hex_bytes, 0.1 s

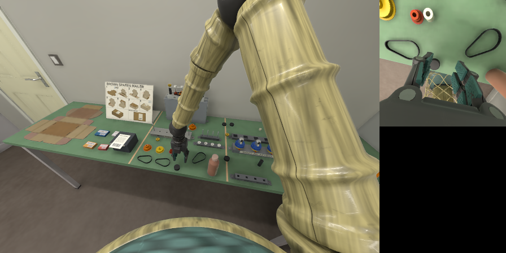R -54 625 456, 1 100 0, 98 0 -21, 54. Base. Camera 1576, 0 65 76, 100 0 0

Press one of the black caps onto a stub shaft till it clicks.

7AD7B388C80080080085A800800800
